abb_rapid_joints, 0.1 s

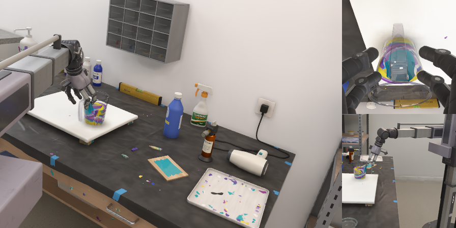R joints -95 146 146 -11 -71 -59, 23 853 163, 15 34 -93, -91 41 1, 50, tips 18 -33 146, 18 33 146, -18 33 146, -18 -33 147. Torso joints 862. Camera 416 -352 691, -2 92 -39, 98 9 16
MoveAbsJ [-94.7,145.8,145.8,-10.6,-70.9,-59.3], vmax, fine, tool0;
g_MoveTo 50.2;
Set_thumb [18.4,-33.0,146.3];
Set_index [18.4,33.2,146.5];
Set_middle [-18.4,33.0,146.3];
Set_ring [-18.4,-33.1,146.6];
Set_torso [861.6];

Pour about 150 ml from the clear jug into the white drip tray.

MoveAbsJ [-94.7,145.9,145.9,-10.6,-71.0,-59.4], vmax, fine, tool0;
g_MoveTo 41.4;
Set_thumb [18.4,-29.0,146.3];
Set_index [18.4,28.2,146.5];
Set_middle [-18.4,29.0,146.3];
Set_ring [-18.4,-28.1,146.6];
